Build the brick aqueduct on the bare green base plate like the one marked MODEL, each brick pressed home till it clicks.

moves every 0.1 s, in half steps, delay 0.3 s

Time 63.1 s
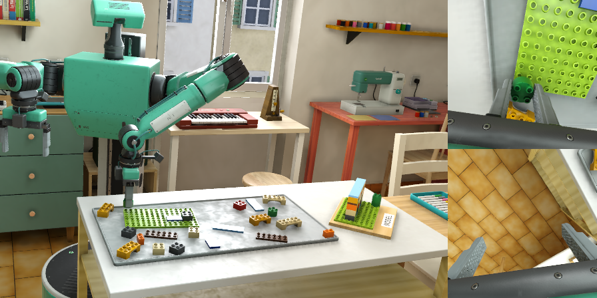C517 R367630624500600500600500491110e293583681 L441673646500600500523500403031e510565676

L503504500500498500500
L504508498
L503508500
L502506501
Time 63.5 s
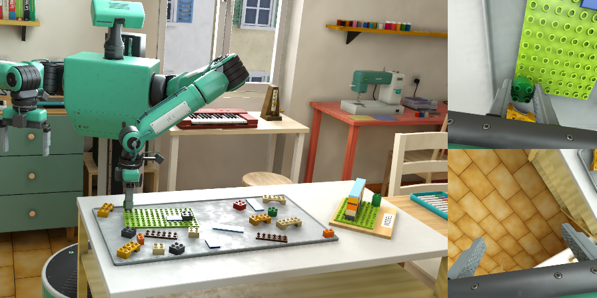C517 R367630624500600500600500491110e293583681 L441674646500600500522500402031e510565676

L499506502
hold
hold
L499508502
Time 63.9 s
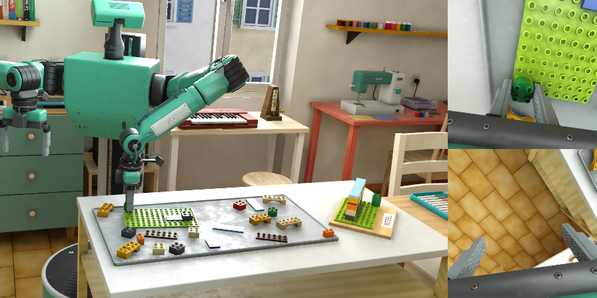C517 R367630624500600500600500491110e293583681 L441676646500600500523500403031e510566675

L499516502
L500518503
L500518503
hold
